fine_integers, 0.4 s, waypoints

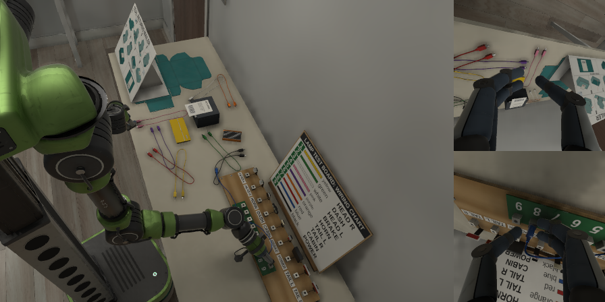R 468 -487 46, 35 -32 -88, 5 95 -32, 24, tips 0 -21 145, 12 21 147, -12 19 146. L 340 257 167, 40 27 -88, 6 95 32, 18, tips 0 18 145, 12 -17 146, -12 -17 146. Base. Camera 37 -678 1252, 40 43 -81, 79 -60 7
46807,-48676,4626,-137,27385,-4632,2354,0,-2063,14541,1151,2060,14665,-1152,1944,14598,33995,25708,16713,1713,27079,4253,1805,0,1835,14527,1152,-1680,14632,-1151,-1680,14631,0,0,0

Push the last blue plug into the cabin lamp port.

46450,-48386,5898,-139,27353,-4681,2208,0,-2059,14561,1152,1953,14665,-1151,1817,14634,33972,25728,16713,1711,27075,4247,1805,0,1835,14527,1152,-1680,14632,-1152,-1680,14631,48,54,0
